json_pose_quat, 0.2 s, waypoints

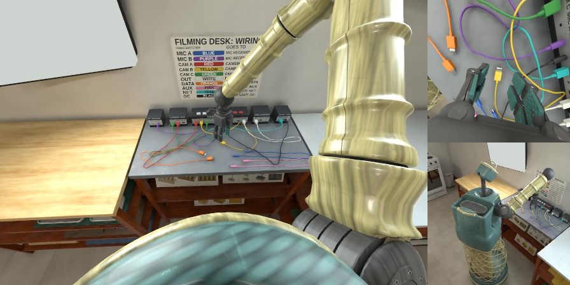R 664 -318 72, 1 1 -100, 48 -88 0, 50. Base. Head -24 49. Camera 121 -33 703, 60 -27 -75, -40 -91 0
{"arm": {"position": [0.664, -0.318, 0.072], "rotation": [0.002, -0.969, -0.246, -0.005], "gripper": 0.050}, "base": [0.000, 0.000, 0.000], "head": [-0.415, 0.851]}

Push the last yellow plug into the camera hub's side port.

{"arm": {"position": [0.639, -0.333, 0.070], "rotation": [-0.001, -0.951, -0.309, -0.003]}, "head": [-0.403, 0.851]}
